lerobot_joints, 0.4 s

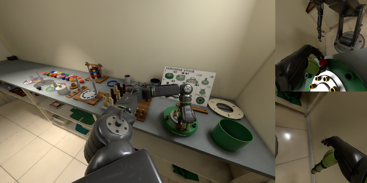R joints -24 13 -1 74 1 -19 0, 224 -324 511, -10 -20 -97, 99 7 -12, 96, tips 15 -12 123, 21 106 124, 4 106 125, -13 107 122, -28 104 102. L joints 59 56 -57 85 111 -94 -87, 430 285 948, 0 -2 -100, 40 92 -2, 26, tips 15 -25 124, 24 -66 125, 6 -66 125, -10 -43 56, -22 -41 51. Torso joints 450. Base. Head 66 35. Camera 56 83 1437, 33 75 -57, 92 -40 0
{"right_j1.pos": -24.5, "right_j2.pos": 12.9, "right_j3.pos": -0.6, "right_j4.pos": 74.3, "right_j5.pos": 0.6, "right_j6.pos": -19.1, "right_j7.pos": 0.1, "right_grip.pos": 100, "right_thumb_x.pos": 15.0, "right_thumb_y.pos": -12.1, "right_thumb_z.pos": 123.1, "right_index_x.pos": 21.1, "right_index_y.pos": 105.7, "right_index_z.pos": 124.2, "right_middle_x.pos": 4.0, "right_middle_y.pos": 106.4, "right_middle_z.pos": 125.3, "right_ring_x.pos": -12.5, "right_ring_y.pos": 106.7, "right_ring_z.pos": 121.6, "right_little_x.pos": -28.2, "right_little_y.pos": 104.4, "right_little_z.pos": 102.2, "left_j1.pos": 59.2, "left_j2.pos": 56.4, "left_j3.pos": -56.6, "left_j4.pos": 85.4, "left_j5.pos": 110.9, "left_j6.pos": -94.0, "left_j7.pos": -87.5, "left_grip.pos": 27, "left_thumb_x.pos": 15.0, "left_thumb_y.pos": -25.4, "left_thumb_z.pos": 124.2, "left_index_x.pos": 23.5, "left_index_y.pos": -66.0, "left_index_z.pos": 124.9, "left_middle_x.pos": 5.9, "left_middle_y.pos": -66.4, "left_middle_z.pos": 124.9, "left_ring_x.pos": -10.1, "left_ring_y.pos": -43.1, "left_ring_z.pos": 55.9, "left_little_x.pos": -21.8, "left_little_y.pos": -41.5, "left_little_z.pos": 50.8, "t1.pos": 450.2, "forward.pos": 0.0, "left.pos": 0.0, "turn_left.pos": 0.0, "pan.pos": 66.3, "tilt.pos": 34.9}

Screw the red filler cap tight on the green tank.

{"right_j1.pos": -24.5, "right_j2.pos": 12.9, "right_j3.pos": -0.6, "right_j4.pos": 74.3, "right_j5.pos": 0.6, "right_j6.pos": -19.1, "right_j7.pos": 0.1, "right_grip.pos": 100, "right_thumb_x.pos": 14.9, "right_thumb_y.pos": -12.0, "right_thumb_z.pos": 123.1, "right_index_x.pos": 21.1, "right_index_y.pos": 105.6, "right_index_z.pos": 124.3, "right_middle_x.pos": 3.9, "right_middle_y.pos": 106.3, "right_middle_z.pos": 125.3, "right_ring_x.pos": -12.6, "right_ring_y.pos": 106.7, "right_ring_z.pos": 121.6, "right_little_x.pos": -28.2, "right_little_y.pos": 104.3, "right_little_z.pos": 102.2, "left_j1.pos": 59.2, "left_j2.pos": 56.4, "left_j3.pos": -56.6, "left_j4.pos": 85.6, "left_j5.pos": 110.8, "left_j6.pos": -93.8, "left_j7.pos": -87.2, "left_grip.pos": 46, "left_thumb_x.pos": 14.9, "left_thumb_y.pos": -15.9, "left_thumb_z.pos": 124.0, "left_index_x.pos": 23.5, "left_index_y.pos": -76.0, "left_index_z.pos": 124.9, "left_middle_x.pos": 5.9, "left_middle_y.pos": -76.3, "left_middle_z.pos": 124.9, "left_ring_x.pos": -10.1, "left_ring_y.pos": -40.6, "left_ring_z.pos": 58.9, "left_little_x.pos": -21.8, "left_little_y.pos": -40.4, "left_little_z.pos": 52.8, "t1.pos": 450.2, "forward.pos": 0.1, "left.pos": -0.1, "turn_left.pos": 0.0, "pan.pos": 66.3, "tilt.pos": 34.9}
